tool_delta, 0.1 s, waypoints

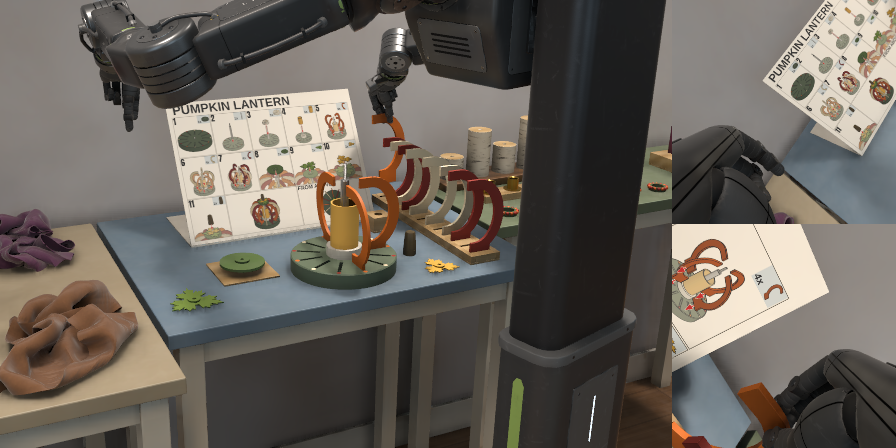R 123 467 1950, 30 94 17, -51 0 86, 1, tips 13 33 105, 20 46 106, 6 47 105, -8 34 48, -18 34 43. L -344 361 1476, 0 100 0, 10 0 -100, 45, tips 13 0 104, 13 -79 105, 6 -37 62, -8 -34 55, -18 -32 50. Base. Camera 1472, 0 35 94, 100 -1 0

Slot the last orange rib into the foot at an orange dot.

R554496461487502462499t501513495i498493497m499494497r499501499l500500500 L500500500500500500499t500500500i500500500m500500500r500499499l500500499 B500500500
